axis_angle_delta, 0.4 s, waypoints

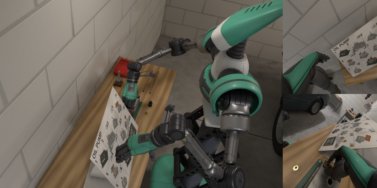R 427 -34 85, 0 -1 -100, 0 100 -1, 6, tips 16 31 124, 17 60 125, 6 44 68, -9 40 60, -21 40 54. L 374 466 342, 0 0 -100, -100 0 0, 96, tips 15 12 123, 21 -106 124, 4 -106 125, -13 -107 122, -28 -104 102. Base. Camera 390 1023 1132, 0 -74 -67, -99 -9 11

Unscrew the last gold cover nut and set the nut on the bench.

right position: -0.2 -0.2 0.0; rotation: 0.01 0.00 -1.00 45.1; gripper: 0.5; thumb: 0.0 0.1 0.0; index: -0.1 0.2 0.1; middle: 0.0 0.0 0.3; ring: -0.1 0.0 0.3; little: 0.0 -0.1 0.3
left position: -0.1 0.0 0.1; rotation: 0.12 0.99 0.12 0.1
base: 0.0 0.0 0.0
